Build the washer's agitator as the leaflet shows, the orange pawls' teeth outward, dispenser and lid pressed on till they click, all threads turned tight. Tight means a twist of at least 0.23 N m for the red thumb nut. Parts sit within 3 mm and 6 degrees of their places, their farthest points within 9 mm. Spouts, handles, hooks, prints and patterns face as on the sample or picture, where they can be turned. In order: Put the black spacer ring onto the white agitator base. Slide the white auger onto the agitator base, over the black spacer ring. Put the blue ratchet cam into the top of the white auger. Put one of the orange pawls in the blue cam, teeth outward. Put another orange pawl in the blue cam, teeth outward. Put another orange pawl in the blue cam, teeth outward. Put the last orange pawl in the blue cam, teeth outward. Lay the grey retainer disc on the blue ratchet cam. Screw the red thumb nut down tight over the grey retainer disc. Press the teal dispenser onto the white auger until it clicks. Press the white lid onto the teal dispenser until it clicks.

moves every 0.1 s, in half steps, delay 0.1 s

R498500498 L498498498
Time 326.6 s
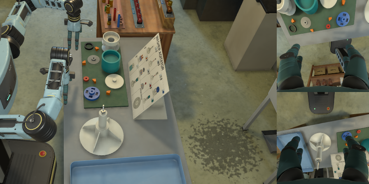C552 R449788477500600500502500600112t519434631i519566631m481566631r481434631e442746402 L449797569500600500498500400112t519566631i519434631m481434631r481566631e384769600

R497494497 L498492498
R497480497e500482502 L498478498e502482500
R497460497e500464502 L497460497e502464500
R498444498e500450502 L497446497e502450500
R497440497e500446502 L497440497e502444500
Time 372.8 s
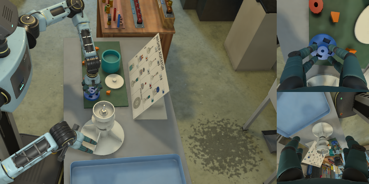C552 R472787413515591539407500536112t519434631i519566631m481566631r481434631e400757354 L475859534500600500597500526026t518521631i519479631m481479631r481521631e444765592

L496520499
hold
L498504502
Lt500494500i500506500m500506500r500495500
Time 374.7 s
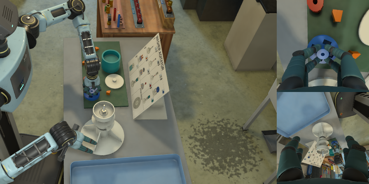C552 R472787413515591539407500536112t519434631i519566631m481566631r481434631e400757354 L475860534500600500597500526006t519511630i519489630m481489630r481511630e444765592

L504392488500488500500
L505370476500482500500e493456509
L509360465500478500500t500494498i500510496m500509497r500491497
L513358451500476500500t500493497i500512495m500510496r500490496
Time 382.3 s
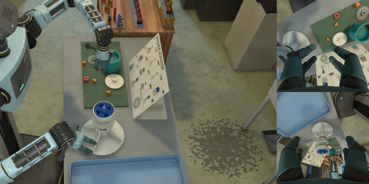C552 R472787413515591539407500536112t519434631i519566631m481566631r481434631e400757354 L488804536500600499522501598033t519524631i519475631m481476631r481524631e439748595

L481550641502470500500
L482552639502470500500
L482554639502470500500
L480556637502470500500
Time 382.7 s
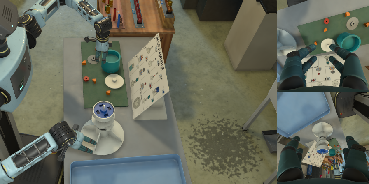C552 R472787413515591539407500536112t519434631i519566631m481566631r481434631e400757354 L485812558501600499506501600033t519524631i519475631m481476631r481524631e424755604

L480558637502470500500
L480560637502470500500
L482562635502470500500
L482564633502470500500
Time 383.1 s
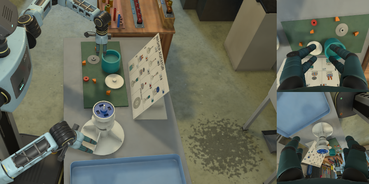C552 R472787413515591539407500536112t519434631i519566631m481566631r481434631e400757354 L483822579500600499489501599033t519524631i519475631m481476631r481524631e411759607

L482568633502470500500e459516503
Re498494500 L481570631502470500500e469516502
L483572629502470500500
L481576627502470500500
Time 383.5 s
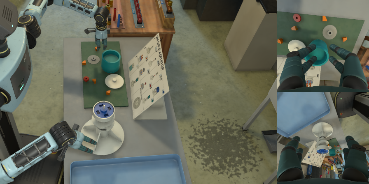C552 R472787413515591539407500536112t519434631i519566631m481566631r481434631e400756354 L480833600500600499473501596033t519524631i519475631m481476631r481524631e406761608

L482582623504470501500
L483588615504470499500
L486590603504472499500
L489580579504476499500
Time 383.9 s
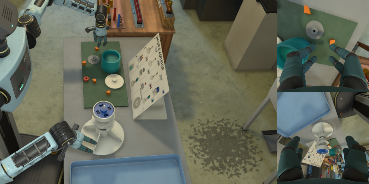C552 R472787414515591539407500536112t519434631i519566631m481566631r481434631e400756354 L478847618500600499458501591033t519524631i519475631m481476631r481524631e409761607

L491566553502482498500
L494542527
hold
L497506504
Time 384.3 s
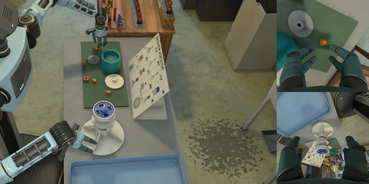C552 R472787414515591539407500536112t519434631i519566631m481566631r481434631e400756354 L477855625500600499451501587033t519524631i519475631m481476631r481524631e413762607

hold
hold
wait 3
L499498496
L499498494
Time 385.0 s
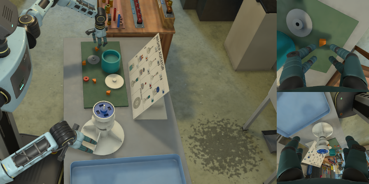C552 R472787414515591539407500536112t519434631i519566631m481566631r481434631e400756354 L477856625500600500451500587033t519524631i519475631m481476631r481524631e413762607

hold
hold
hold
L496510499
L496520499
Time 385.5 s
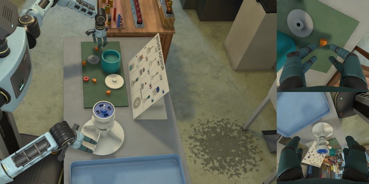C552 R472787414515591539407500536112t519434631i519566631m481566631r481434631e400756354 L477856624500600500451500587033t519524631i519475631m481476631r481524631e413762607

L496530499
L498534500
L498532498
L498528498502500500500
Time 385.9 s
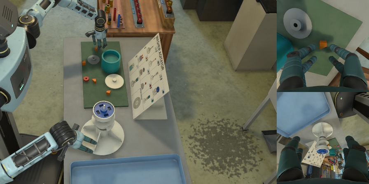C552 R472787414515591539407500536112t519434631i519566631m481566631r481434631e400756354 L477860624500600500451500587033t519524631i519475631m481476631r481524631e417762606

L498518498
L498510500
L498502500500500500500
Lt500494500i500506500m500505500r500495500
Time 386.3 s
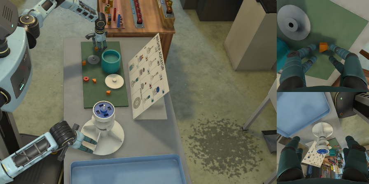C552 R472787414515591539407500536112t519434631i519566631m481566631r481434631e400756354 L477864624500600501451499587033t519524631i519475631m481476631r481524631e419763605

Lt500490500m500510500r500490500
Lt500495500
Lt500495500i500506500m500505500r500495500
Lt500499500i500502500m500501500r500499500
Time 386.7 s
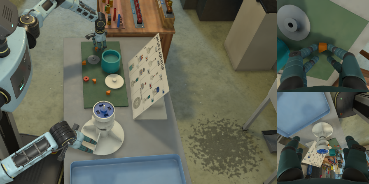C552 R472787414515591539407500536112t519434631i519566631m481566631r481434631e400756354 L477864624500600500451500587020t519517631i519481631m481484631r481516631e419763605

Lt500495498i500507497m500505498r500495498
Lt500492497i500511495m500510496r500490496
Lt500491497i500514495m500512496r500488496
Lm500508497r500492497
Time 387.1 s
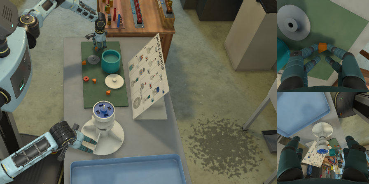C552 R472787414515591539407500536112t519434631i519566631m481566631r481434631e400756354 L477864624500600500451500587016t519515630i519483630m481490629r481510629e419763605

hold
hold
L498482498
L499460494
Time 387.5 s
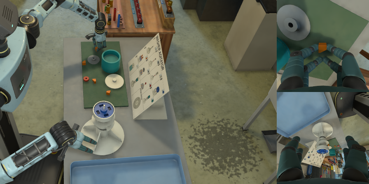C552 R472787414515591539407500536112t519434631i519566631m481566631r481434631e400756354 L477863624500600500451500587016t519515631i519483631m481493628r481507628e418763605

L501428480
L503404462
L509392435500502500500
L514390413
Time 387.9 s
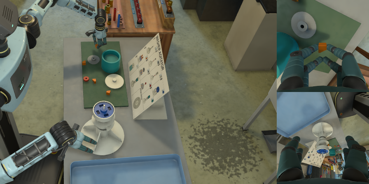C552 R472787414515591539407500536112t519434631i519566631m481566631r481434631e400756354 L478850619500600500451500587016t519515631i519483631m481493628r481507628e410761607

L518396395
L521402384
L523412376
L521418372
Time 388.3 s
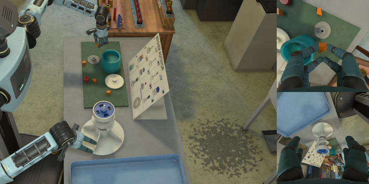C552 R472787413515591539407500536112t519434631i519566631m481566631r481434631e400756354 L481835602500600501451499587016t519515631i519483631m481493628r481507628e407761608

L522424368
L522428364
L522432362
L523436360498502502500
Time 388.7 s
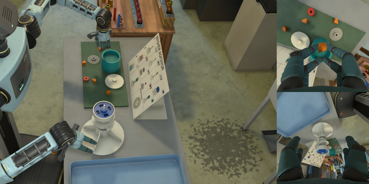C552 R472787414515591539407500536112t519434631i519566631m481566631r481434631e400756354 L485823581500600501451499587016t519515631i519483631m481493628r481507628e414759607

L523440360
L523442358
L523444358e592468462
L523448358e597464452
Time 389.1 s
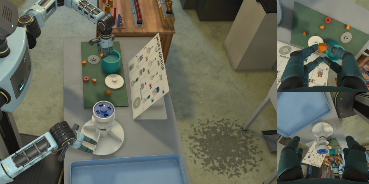C552 R472787413515591539407500536112t519434631i519566631m481566631r481434631e400756354 L489814559500600501452499588016t519515631i519483631m481493628r481507628e427756603

L525450356e598466444
L525452356e600468433
L523454354498502500500e599468420
L523458354
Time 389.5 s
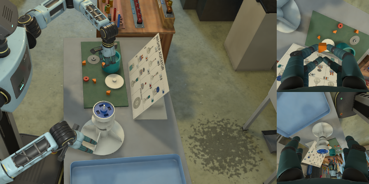C552 R472787413515591539407500536112t519434631i519566631m481566631r481434631e400756354 L494806536499600501452499588016t519515631i519483631m481493628r481507628e443750593

L523460354
L524464352
L526468352
L526472352e569478376
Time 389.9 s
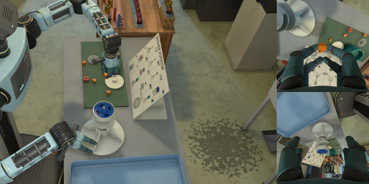C552 R472787413515591539407500536112t519434631i519566631m481566631r481434631e400756354 L498800512499600501453499588016t519515631i519483631m481493628r481507628e457746576

L526478350e558478370
L524486352498502498500
L523500358
L521514372
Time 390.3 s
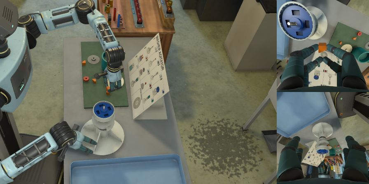C552 R472787413515591539407500536112t519434631i519566631m481566631r481434631e400756354 L503797489499600501453499588016t519515631i519483631m481493628r481507628e466743555

L517528401
L511536433
L506530467
L502518488
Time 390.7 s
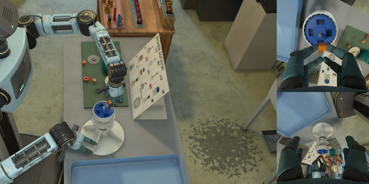C552 R472787413515591539407500536112t519434631i519566631m481566631r481434631e400756354 L505802475499600501453499588016t519515631i519483631m481493628r481507628e468746542

hold
hold
hold
hold
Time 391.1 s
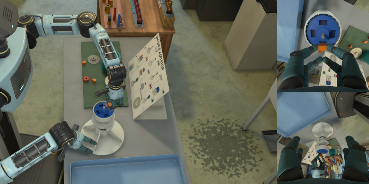C552 R472787413515591539407500536112t519434631i519566631m481566631r481434631e400756354 L505803475500600500453500589016t519515631i519483631m481493628r481507628e468746542

hold
hold
L499500506
hold
hold
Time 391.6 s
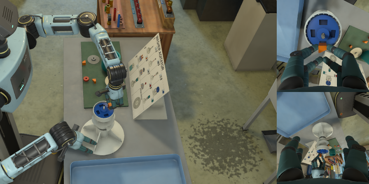C552 R472787413515591539407500536112t519434631i519566631m481566631r481434631e400756354 L505803475500600500453500588016t519515631i519483631m481493628r481507628e468747542

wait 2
L498506502498502502500
L497514504
L497520504
L497522504
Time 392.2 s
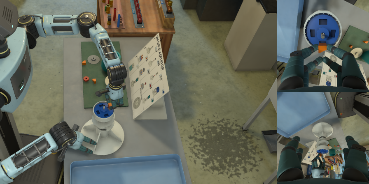C552 R472787413515591539407500536112t519434631i519566631m481566631r481434631e400756354 L505804475499600499454500589016t519515631i519483631m481493628r481507628e468748543

L498520502500502500500
L498518502
L498512502
hold
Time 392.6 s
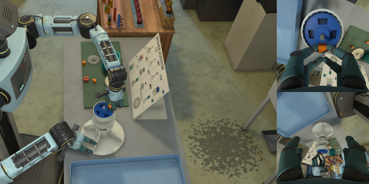C552 R472787413515591539407500536112t519434631i519566631m481566631r481434631e400756354 L505808475499600499455500589016t519515631i519483631m481493628r481507628e469749542

hold
hold
Lt500496499i500506498m500501500r500499500
Lt500501500i500501500m500499500r500499500
Lt500502500i500498500m500498500r500502500
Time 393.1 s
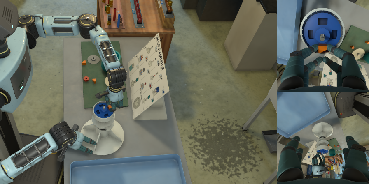C552 R472787413515591539407500536112t519434631i519566631m481566631r481434631e400756354 L505808475499600499455500589016t519515631i519483631m481493628r481507628e469749543

Lt500504500i500496500m500496500r500504500
Lt500507500i500493500m500490501r500510501
Lt500507500i500492500m500489502r500512502
Lt500507500i500492500m500489502r500511502
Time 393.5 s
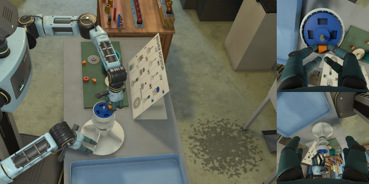C552 R472787413515591539407500536112t519434631i519566631m481566631r481434631e400756354 L505808475499600499455500589027t519522631i519478631m481485629r481515629e469749543

Lt500505500i500493500m500493502r500507502
L498492502m500495501r500505501
L497476504t500500501i500500501m500497501r500503501e498486498
L496460512500498498500t500500501e497476504
